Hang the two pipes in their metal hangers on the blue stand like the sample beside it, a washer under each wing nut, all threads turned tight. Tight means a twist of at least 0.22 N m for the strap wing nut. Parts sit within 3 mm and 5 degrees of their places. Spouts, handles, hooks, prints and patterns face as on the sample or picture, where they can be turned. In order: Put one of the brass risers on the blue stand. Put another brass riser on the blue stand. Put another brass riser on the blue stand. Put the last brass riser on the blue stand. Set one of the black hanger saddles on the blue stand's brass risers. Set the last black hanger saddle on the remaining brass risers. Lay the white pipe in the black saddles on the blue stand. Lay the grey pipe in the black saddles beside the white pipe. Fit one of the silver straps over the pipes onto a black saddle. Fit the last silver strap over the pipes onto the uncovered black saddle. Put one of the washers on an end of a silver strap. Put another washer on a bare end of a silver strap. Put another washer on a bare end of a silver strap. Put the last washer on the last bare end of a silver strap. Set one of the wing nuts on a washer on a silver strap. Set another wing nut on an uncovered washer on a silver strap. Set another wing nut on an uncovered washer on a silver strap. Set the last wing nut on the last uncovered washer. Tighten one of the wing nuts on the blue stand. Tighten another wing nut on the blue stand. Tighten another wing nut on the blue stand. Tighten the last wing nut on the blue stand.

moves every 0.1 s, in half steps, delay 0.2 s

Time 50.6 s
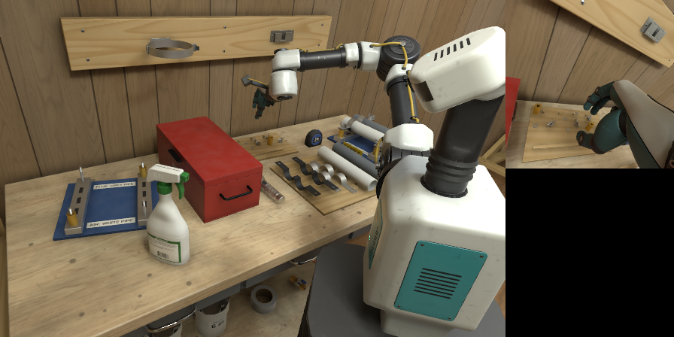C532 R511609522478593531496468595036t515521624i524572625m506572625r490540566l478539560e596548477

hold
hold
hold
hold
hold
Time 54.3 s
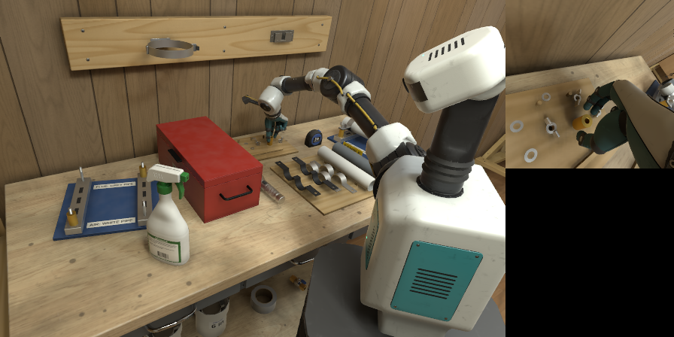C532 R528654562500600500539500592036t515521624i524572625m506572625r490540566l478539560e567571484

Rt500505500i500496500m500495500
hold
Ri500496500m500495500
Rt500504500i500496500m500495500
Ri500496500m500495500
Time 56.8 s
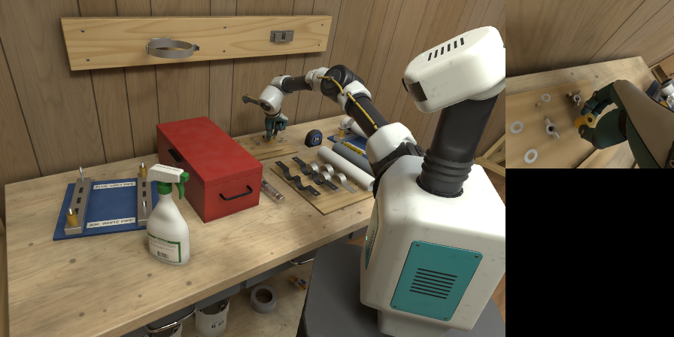C532 R528651562500600500539500592013t515531624i524559625m506559625r491540557l479540552e568570484

R454368480519460507500t501518494i498491497m500491496
R438376474526446507500t501520493i498490496m500490495r499502499l500501499
R425388473531438508500
R420404472534436506500
R424418475534438503500t502520493i498491497
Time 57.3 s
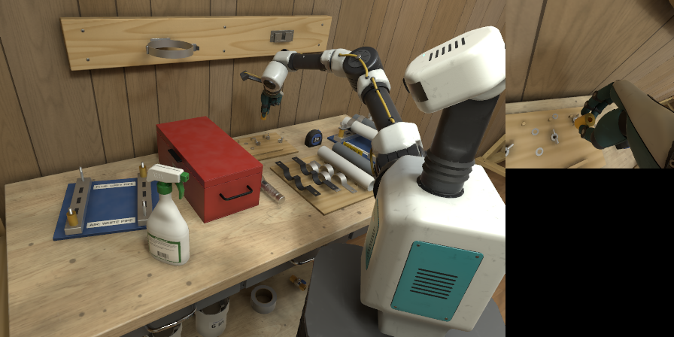C532 R517623559493599514510487599012t515532624i524559625m506559625r490542556l478541551e579557482

R437438476529448502500
R454458482523462501500
R474476488514478500500
R490488494507490500500
hold
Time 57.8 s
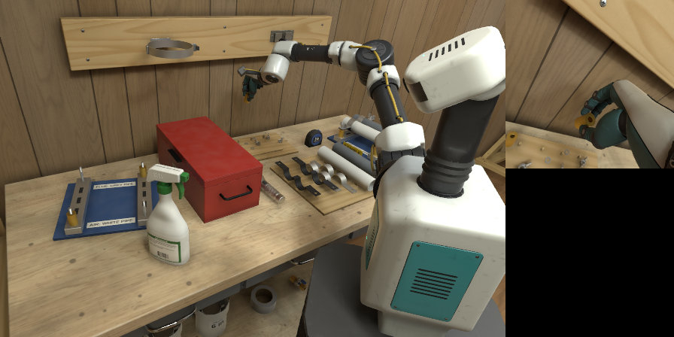C532 R501608556482593532469464588012t515532624i524559625m506559625r490543556l478541551e585552480

R502496497
hold
hold
B498507506
B495520517
B491533529
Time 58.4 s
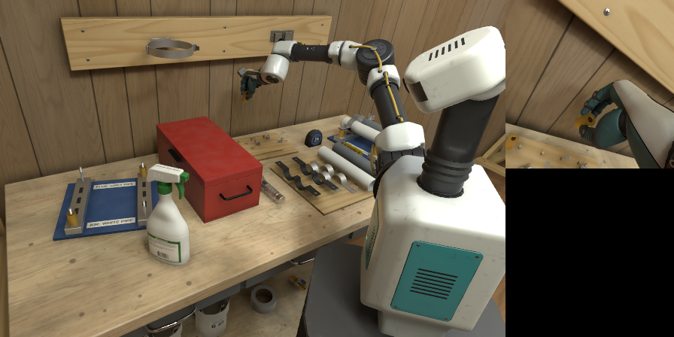C532 R500608556481593533467463587012t515532624i524559625m506559625r490543556l478541551e585552480

B487544539
B485552545
B484556548
B485554548
B486549544
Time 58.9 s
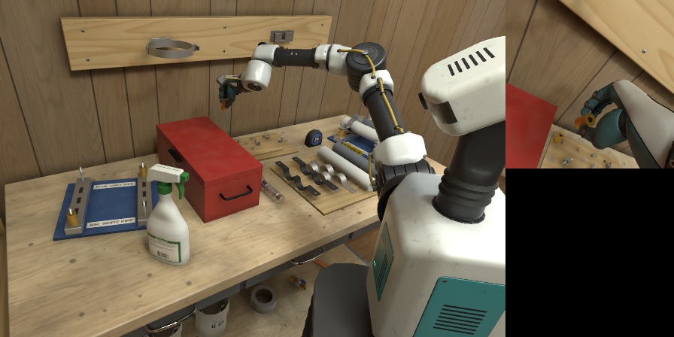C532 R479607526478593530458463583012t515532624i524559625m506559625r490543556l478541551e573551460

B488541537
B491529526
B496515514
B502502507
B510491511
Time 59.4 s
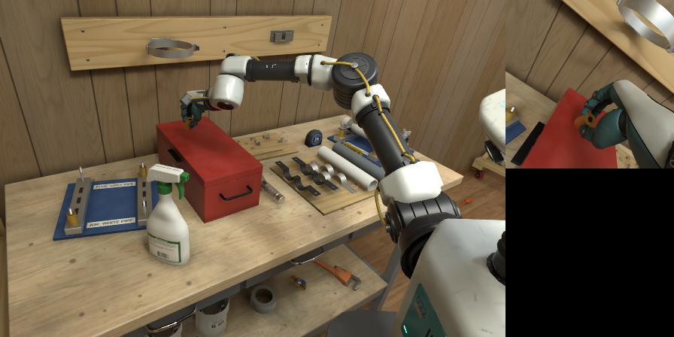C532 R458607485474593527446463576012t515532624i524559625m506559625r490543556l478541551e559552434

B521482521
B531476531
B539471539
Rt503519493m500489494 B543468544
B545467547
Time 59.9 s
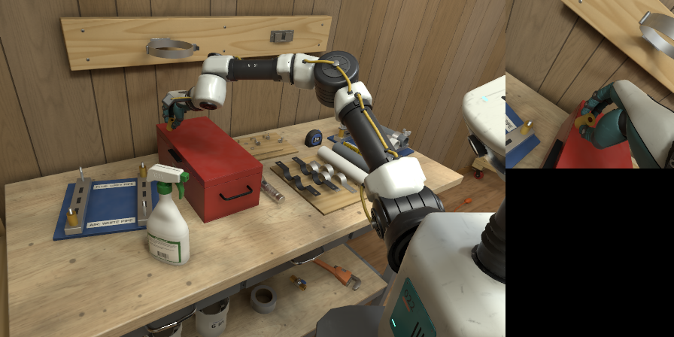C532 R441607483471593525442463572012t515532624i524559625m506559625r490543556l478541551e543552437

B543468545
B539471540
B532476533
B523483524
B512491514
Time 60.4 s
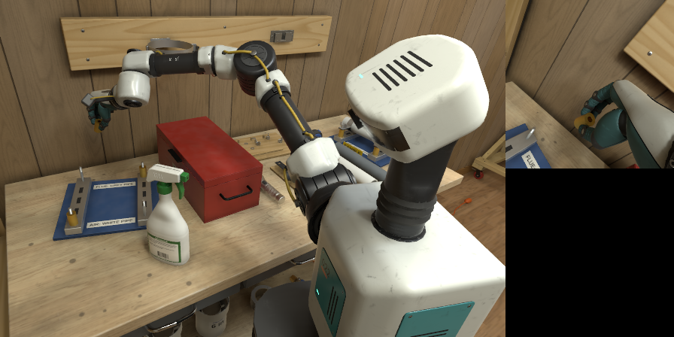C532 R392608473469593520431463562012t516532624i524559625m506559625r490543556l478541551e502552444

hold
hold
hold
hold
hold
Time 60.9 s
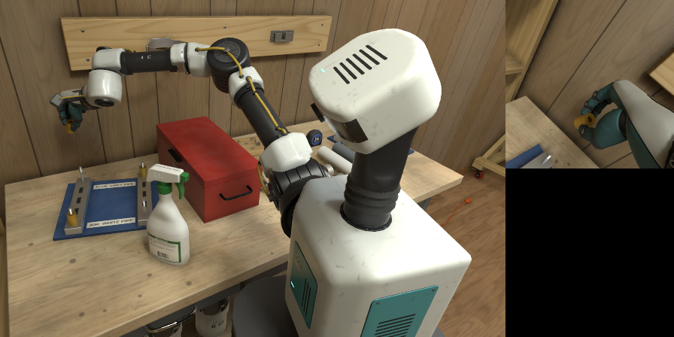C532 R379607468467593519428463558012t516532624i524559625m506559625r490543556l478541551e491552446

hold
hold
hold
Rt501519494i497490496
hold
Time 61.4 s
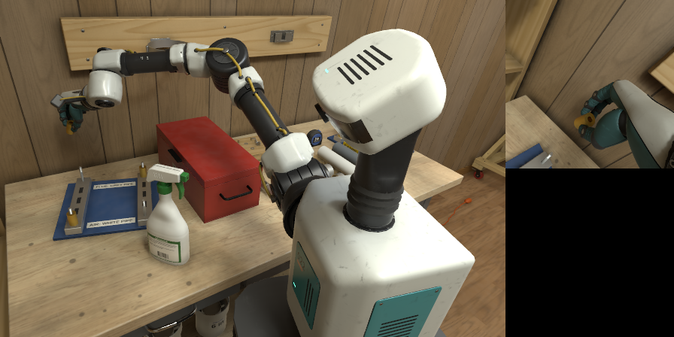C532 R379608468468593519428463559012t516532624i524559625m506559625r490543556l478541551e490552445

hold
R501508498495500492500
R498520499490500482500
R496542500483500470500
R496558500481500464500
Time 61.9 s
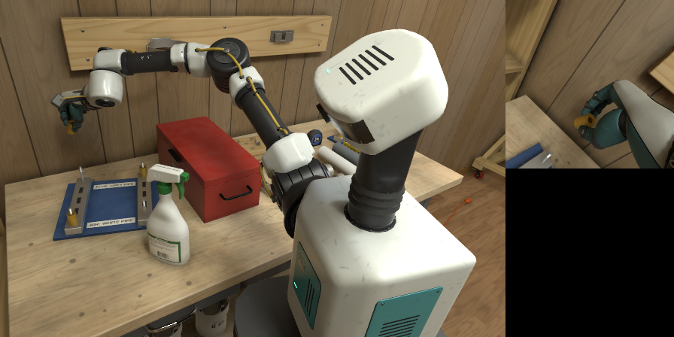C532 R379608468469593518427464559013t515531624i523559625m506559625r490543556l478541551e490552445

R496574500479498465500
R495584497482498469500
R498578499487500480500
R502558497492500490500
R505530496497500498500
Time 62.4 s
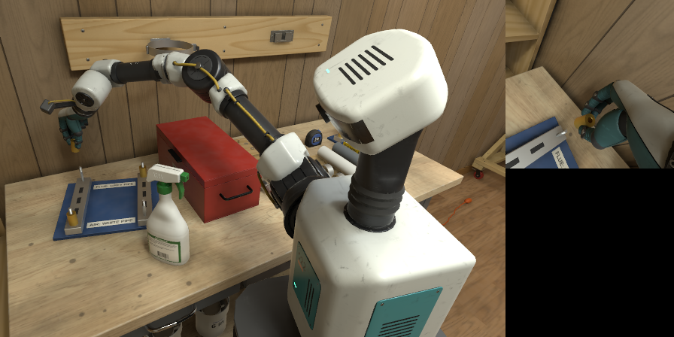C532 R378624468495600503421494562013t515531624i523559625m506559625r490543556l478541551e477559439

R507510497
hold
hold
R502498497503500499500
R502502497504500498500
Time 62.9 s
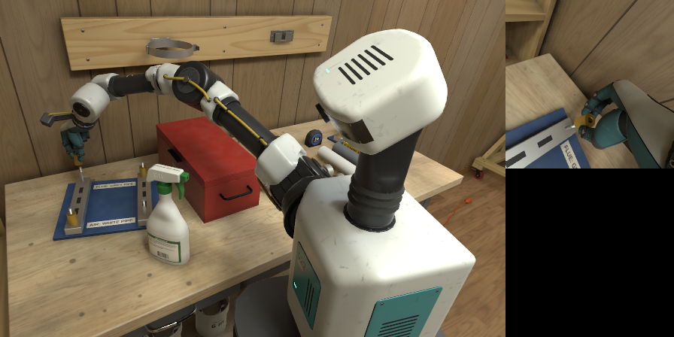C532 R378633468500600500421500562013t515531624i523559625m506559625r490543556l478541551e474563438

R503504495505500496500
R505506496505500496500
R505508496
R506512499
R504524498
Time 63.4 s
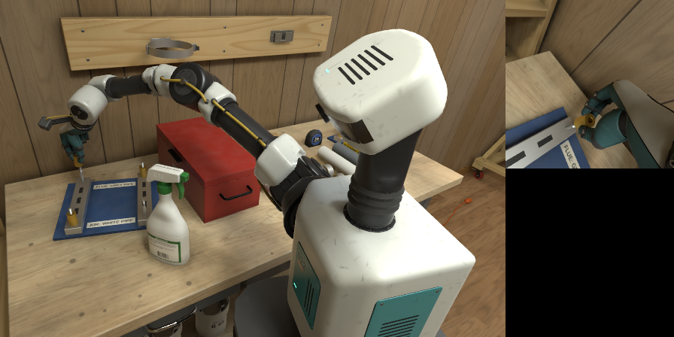C532 R378635468502600503421500562013t515531624i523559625m506559625r490543556l478541551e472563436

R504534498
R504544498
R504544498i499491497
R506540499
R504528498
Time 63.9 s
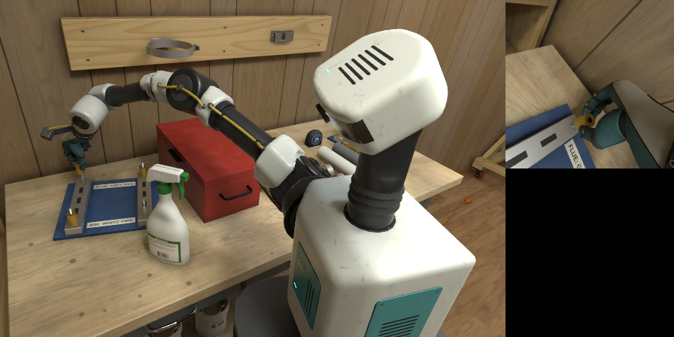C532 R378642468503600503421500562013t515531624i523559625m506559625r490543556l478541551e470567436

R505514496
hold
hold
hold
Rt501515495i498494498m499492496
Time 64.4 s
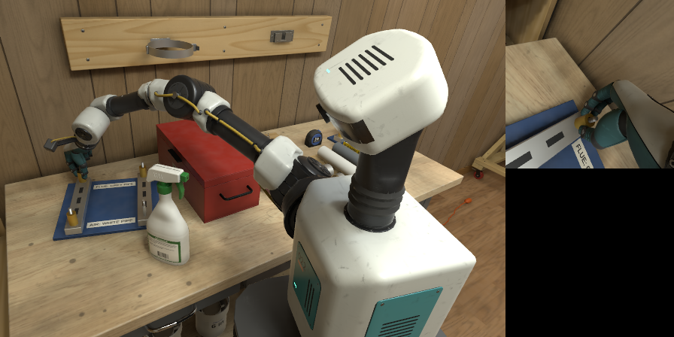C532 R378649468502600503421500562012t515531624i524558625m506559624r490543556l478541551e469570435

Rt500505499i499498499m500497499
Rt500499500i500501500m500501500
R506498499t500497500i500503500m501503500
Rt500495500i500505500m500505500
Rt500491500i500511500m500511500r500498504l500499504
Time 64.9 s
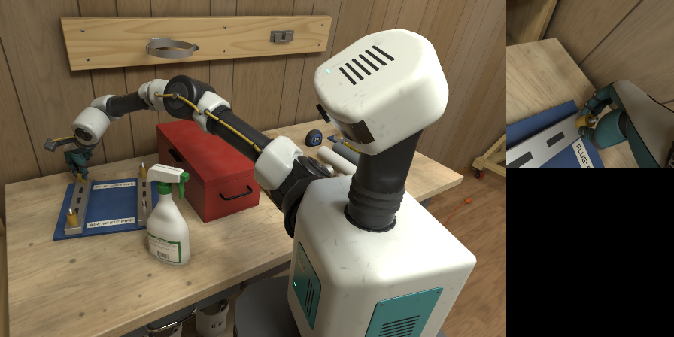C532 R378649468502600503421500562014t515530624i524559625m506559625r490543556l478541551e469570435

Rt500494500r500499504l500499503
Rt500498500r500498507l501498505
R504492498m500501501l500500503
R504474498r500500504l500500503
R505450496t500499500i500501500m500501500r500500502
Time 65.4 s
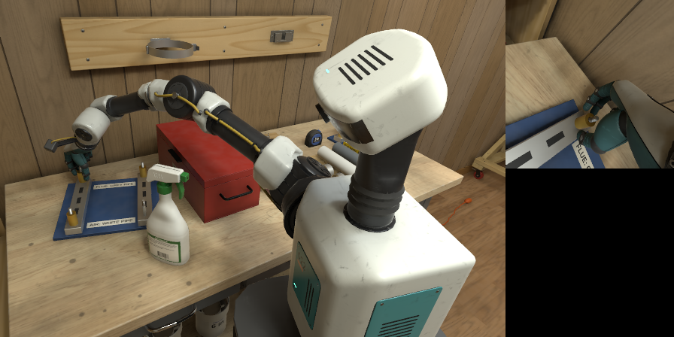C532 R378649468503600503421500562034t515522624i524571625m506571625r490541561l478540554e469570435

R513416494500504500500r500500502l501500502
R527394491500512500500
R551380488500524500500r500500501
R573380483500534500500l500499501
R592386479499544502500
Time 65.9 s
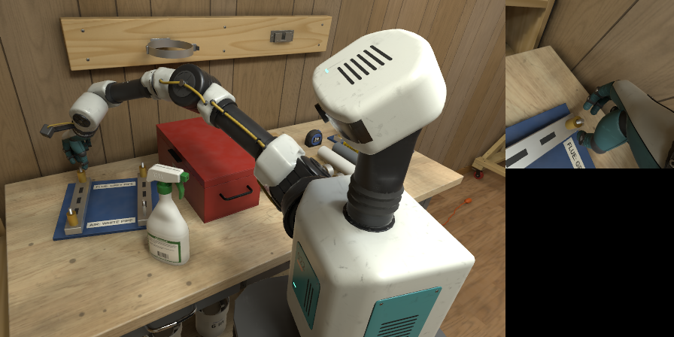C532 R379636467502600503423500564035t515522624i524572625m506572625r490540565l478540558e473563437

R603396476501550503500
R614406474502556501500
R620414473500560500500
R625422471498562499500
R625428471497564501500
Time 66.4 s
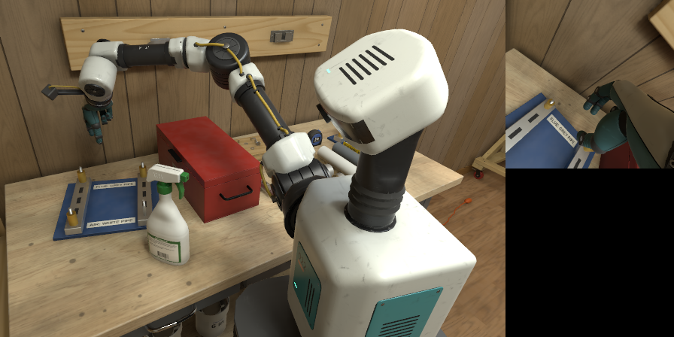C532 R400610462501600502450498587035t515522624i524572625m506572625r490540566l478539559e492548444

R623438472498562499500
R612448474498556499500
R590460479498544499500
R562474485499530497500
R533486490499516497500
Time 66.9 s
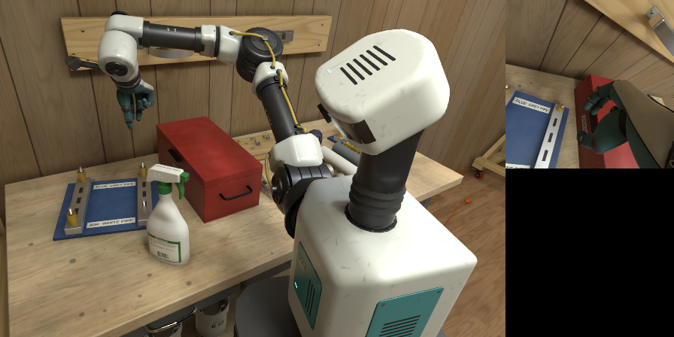C532 R429594456499600501498499600035t515522624i524572625m506572625r490540566l478539559e507546450

hold
hold
hold
hold
hold
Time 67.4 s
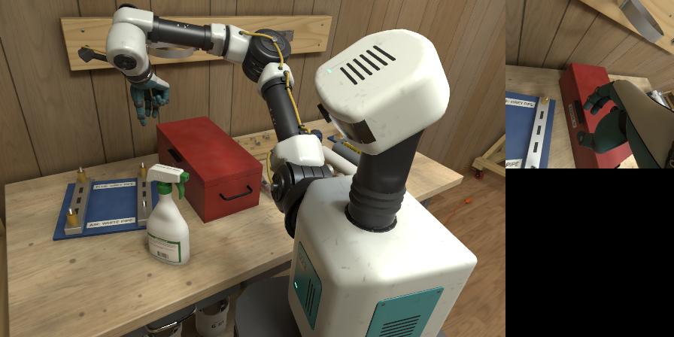C532 R437591454500600500512500599035t515522624i524572625m506572625r490540566l478539559e510546451

hold
R499498497
hold
hold
R500496496
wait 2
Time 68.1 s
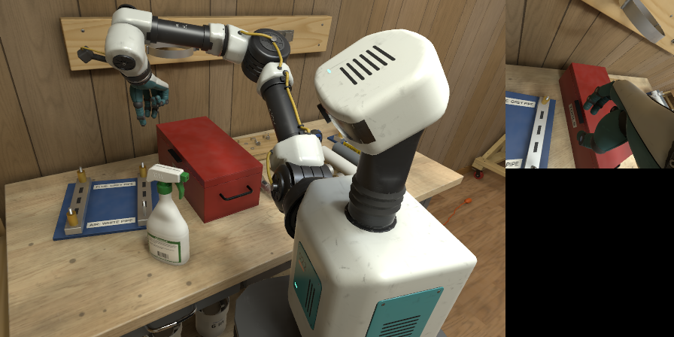C532 R436591454500600500512500599035t515522624i524572625m506572625r490540566l478539559e510546451

B498499499
B492497496
B484494493
B476490489
B468487485
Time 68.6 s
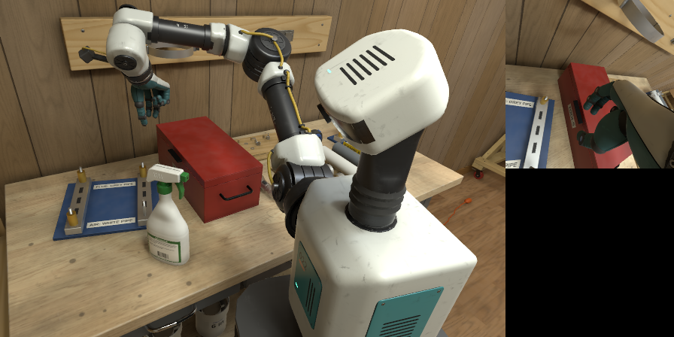C532 R438592456500600500513499599035t515522624i524572625m506572625r490540566l478539559e511546451

B461485481
B456484479
B453483478
B451482477
B451481477
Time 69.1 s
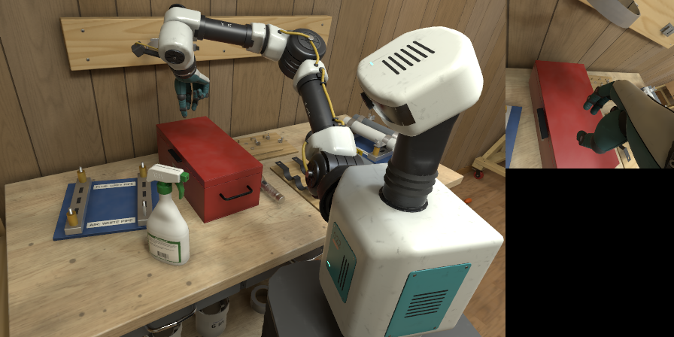C532 R463591475500600500519500598035t515522624i524572625m506572625r490540566l478539559e533547464

B452482477
B456483479
B461485481
B467487484
B474490488
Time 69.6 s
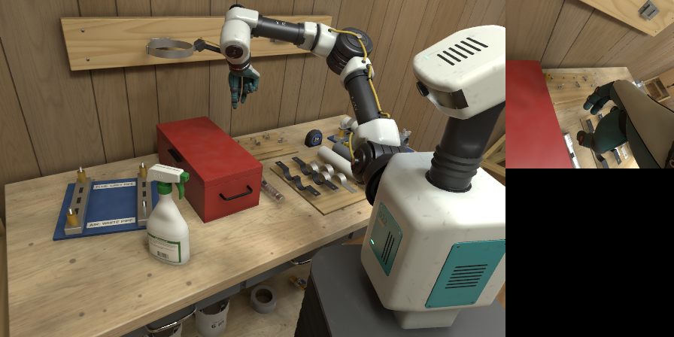C532 R497591496500600500527500596035t515522624i524572625m506572625r490540566l478539559e565546480

B482493492
B491497496
hold
hold
hold
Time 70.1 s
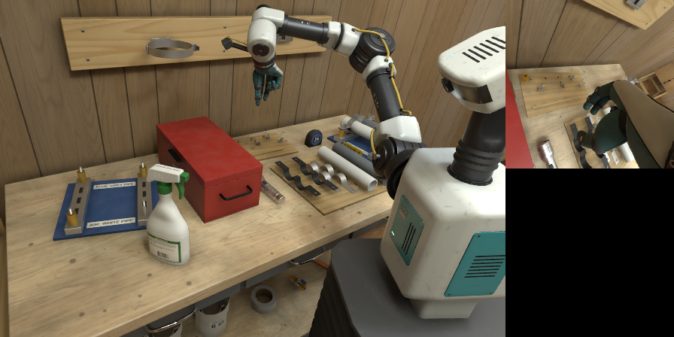C532 R511591504500600500530500595035t515522624i524572625m506572625r490540566l478539559e581545486

hold
hold
hold
hold
hold
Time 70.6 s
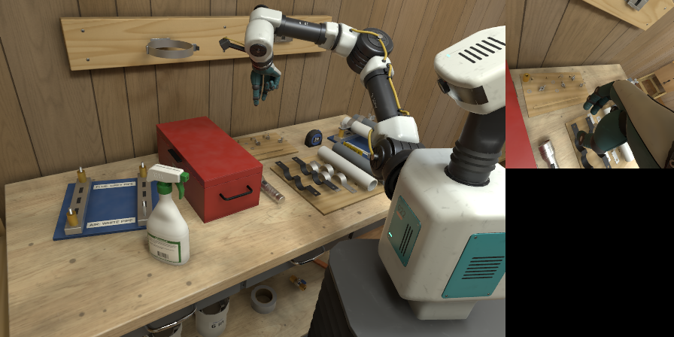C532 R510591503500600500530500595035t515522624i524572625m506572625r490540566l478539559e581546486

hold
hold
R502498501
R501504517498504503500
R498510539494510506500
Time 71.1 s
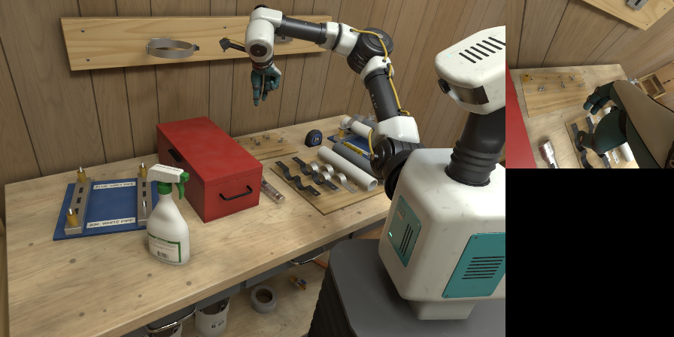C532 R510591503500600500530500595035t515522624i524572625m506572625r490540566l478539559e581546486

R492522571489518510500
R484534595488522511500
R471550608489518510500
R459562604490508508500
R445574596496494507500
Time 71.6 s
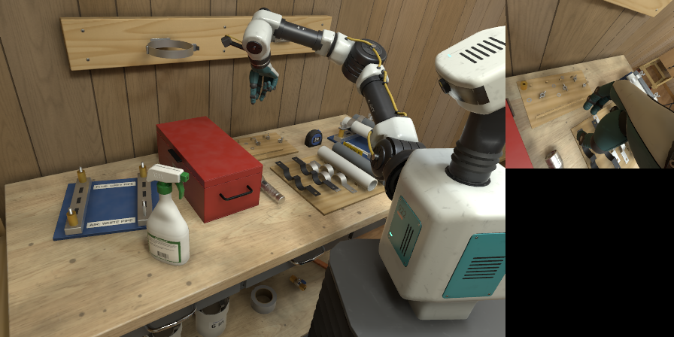C532 R508597518493600493541509591035t515522624i524572625m506572625r490540566l478539559e580554491

R439584584502480508500
R433590571509466508500
R429596562512458508500
R427600555515452507500
R427602546517450506500
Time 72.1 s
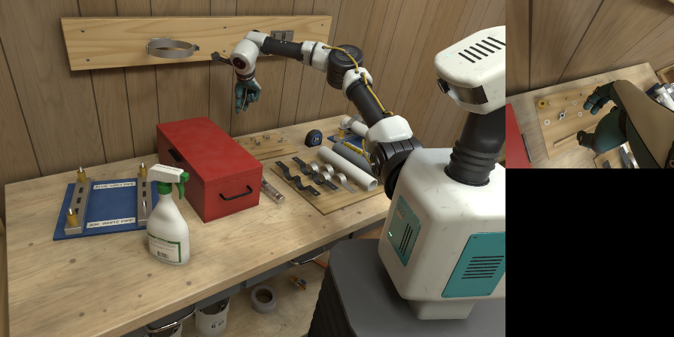C532 R494617540489599490528512595035t515522624i524572625m506572625r490540566l478539559e568559490

R436600537516454505500
R448594526514462504500
R466576516509474504500
R481554507507484504500
R493526500
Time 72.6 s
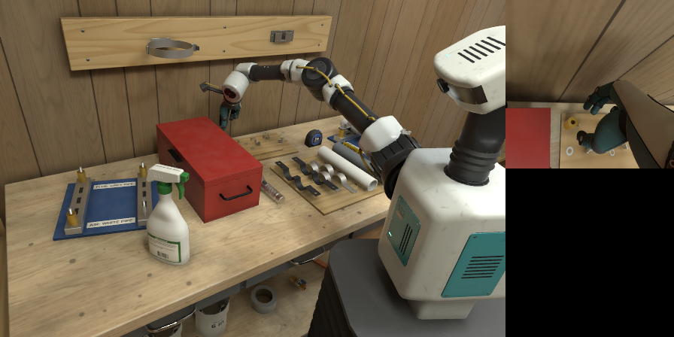C532 R479642551489599497493502600035t515522624i524572625m506572625r490540566l478539559e554568488

hold
hold
hold
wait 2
R506496494
R507494493
